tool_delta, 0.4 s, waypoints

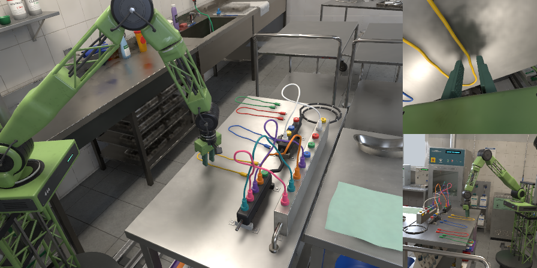R -67 819 1067, -9 99 10, -73 0 -69, 28. Base. Camera 829, -6 53 85, 99 12 0

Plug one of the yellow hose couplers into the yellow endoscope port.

R523514464513507547500 B500500500
